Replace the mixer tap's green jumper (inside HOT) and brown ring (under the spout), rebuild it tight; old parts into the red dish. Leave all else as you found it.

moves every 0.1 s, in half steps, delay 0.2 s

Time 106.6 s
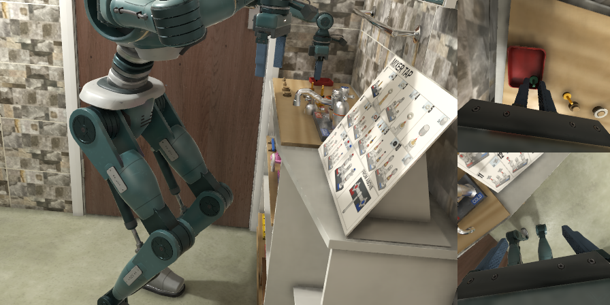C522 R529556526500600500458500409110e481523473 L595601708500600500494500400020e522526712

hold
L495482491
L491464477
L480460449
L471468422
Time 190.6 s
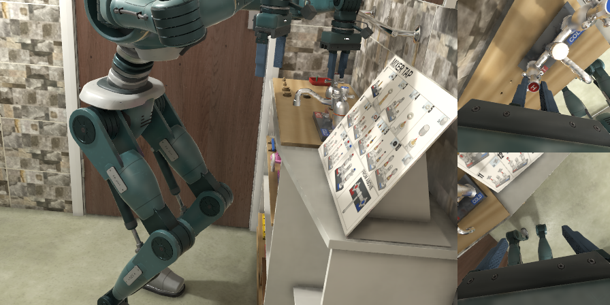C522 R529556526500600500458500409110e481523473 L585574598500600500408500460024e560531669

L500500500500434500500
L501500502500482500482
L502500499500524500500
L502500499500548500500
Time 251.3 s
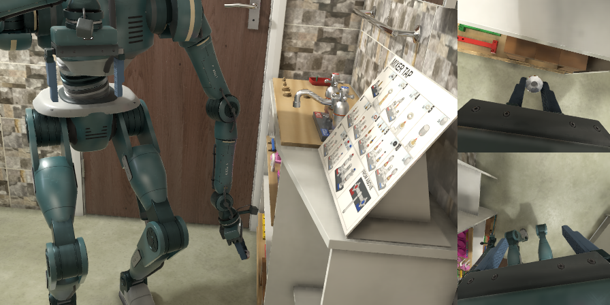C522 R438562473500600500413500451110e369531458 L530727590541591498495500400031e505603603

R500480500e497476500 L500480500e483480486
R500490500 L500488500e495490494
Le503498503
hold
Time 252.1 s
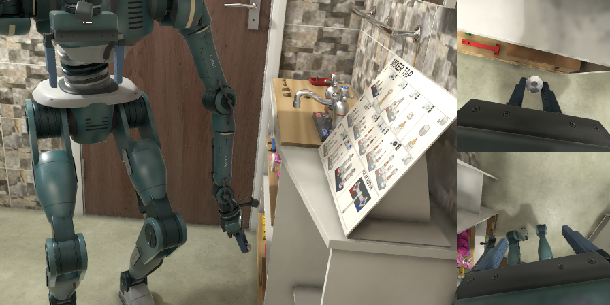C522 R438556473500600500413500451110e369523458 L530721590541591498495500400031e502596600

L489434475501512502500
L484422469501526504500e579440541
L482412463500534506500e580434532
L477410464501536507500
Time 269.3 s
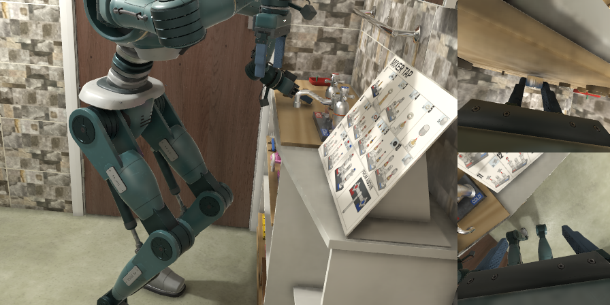C522 R529556525500600500458500409110e481523473 L576603639585548523473500596032e546540690

L500500500
hold
hold
hold
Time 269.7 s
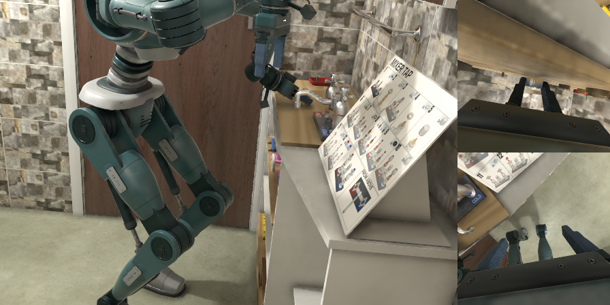C522 R529556525500600500458500409110e481523473 L576604639585547523474500596032e546541690

hold
hold
L500500500500500500516
hold
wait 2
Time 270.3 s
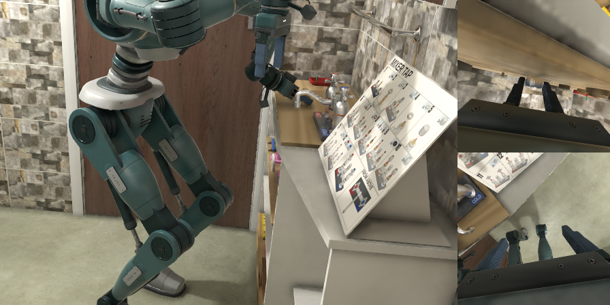C522 R529556525500600500458500409110e481523473 L576604639585548523474500596041e546541690

hold
hold
L500474500
L500446497
L502426490
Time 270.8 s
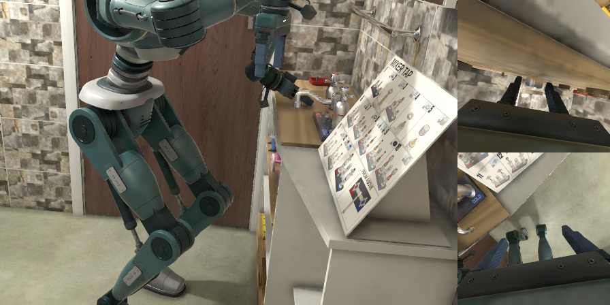C522 R529556525500600500458500409110e481523473 L576604639585548523474500596048e546541690

L504420486500498500500
L504440486500490503500
L502464490497482505500
L499478493496474508500
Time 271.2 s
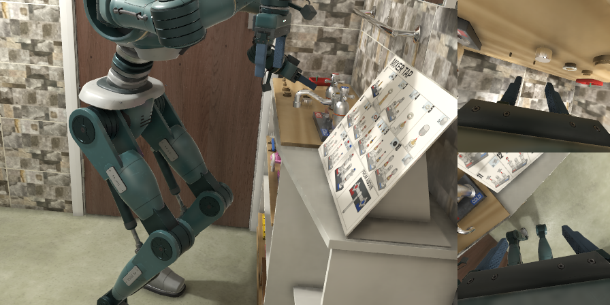C522 R529556525500600500458500409110e481523473 L577588637584548524472500596048e545535693

L497486497495466512503e537478453
L498488494493464514500e543452445
L498484494493464511500e539442446
L496484495493462511500
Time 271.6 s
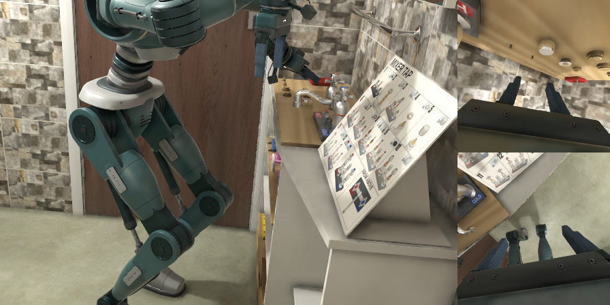C522 R529556525500600500458500409110e481523473 L576584636574555539453500588051e550533686

Re502500499 L495486494491462511500e519460463
L495488491489464512500e514464467
L497486490489464509500e511470473
L497488490489464509500e509470479
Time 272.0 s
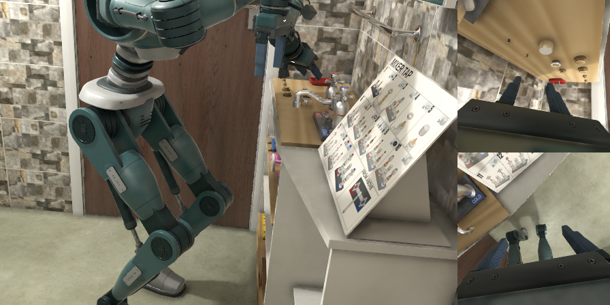C522 R529556525500600500458500409110e481523473 L576580634557563553431501572051e556523677

L497488490489464509500e506462476
L495490488488464508500e503458476
L497490487488464508500e502460480
L496488485487464506500e500460482
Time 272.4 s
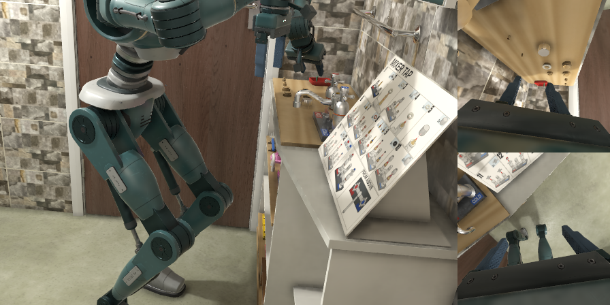C522 R529556525500600500458500409110e481524473 L575578632537571560414500552051e558516671

L497488484485464504500e498470488
L497488484485464504500
L499490483485464504500
L499490483487464503500e500494497
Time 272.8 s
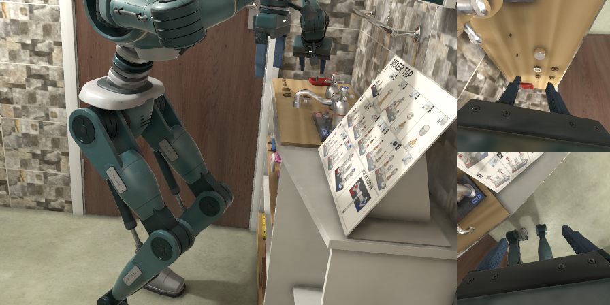C522 R529556525500600500458500409110e481524473 L574575629517578560404501527051e558508667

L499490483487466500500e498482494
L497490481486466499500e496482495
L499492480486464499500e497492503
L502492480486464499500
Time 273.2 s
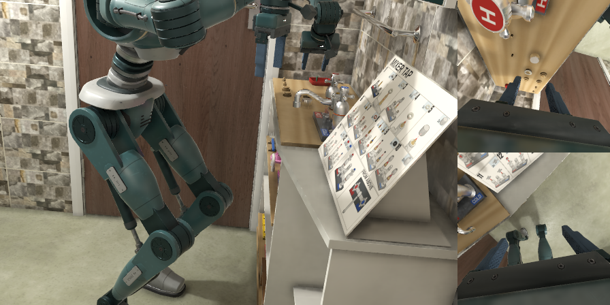C522 R529556525500600500458500409110e481524473 L573573625501584555400501500051e558506666

L502492480486464499500
L500492479486464496500
L500492479486464496500
L502492477486464496500
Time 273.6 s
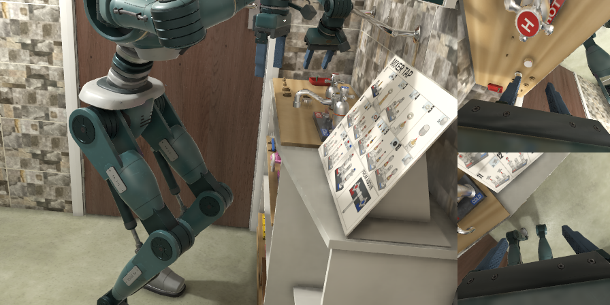C522 R529556525500600500458500409110e481524473 L574571621488589544404500474051e558506667

L503492479488464495500
L503494479489464493500
L505494478488466492500e495494507
L505494478488466492500
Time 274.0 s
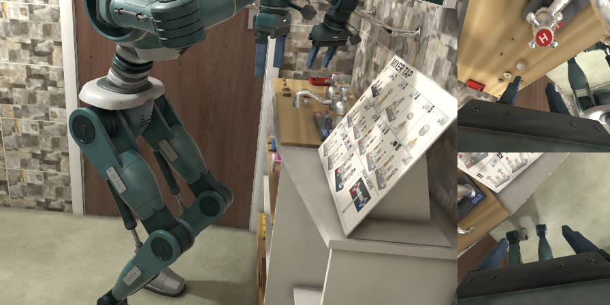C522 R529556525500600500458500409110e481524473 L574570616482593531414500449051e557506668

L505492478489464491500
L505492478489464491500
L506494476491464489500
L506496476491464489500
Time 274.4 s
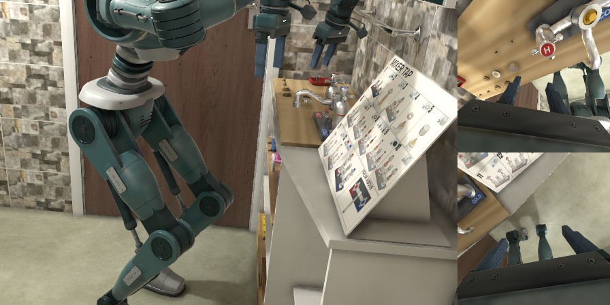C522 R529556525500600500458500409110e481524473 L575568611481596519431500428051e556505670

L506496476492464488500
L506494479492464488500
L508494478492464488500
L509496479494464487500
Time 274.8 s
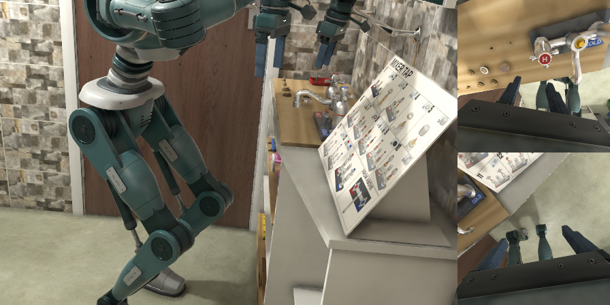C522 R529556525500600500458500409110e481524473 L576567606486599508452501412051e556505671

L509496479497464487500
L508496478497464487500
L508496478497466487500
L508498478497476490500
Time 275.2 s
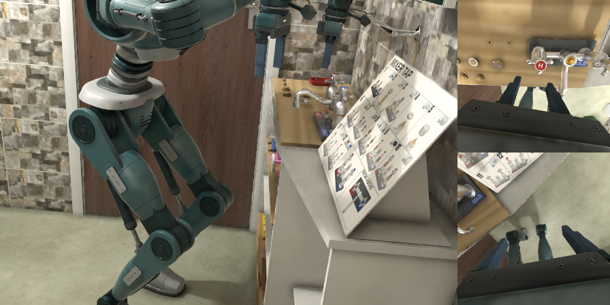C522 R529556525500600500458500409110e481524473 L578566601495600501481500402051e556504671

L508498472498486494500
L513500450500492497500
L519506429
L519524421
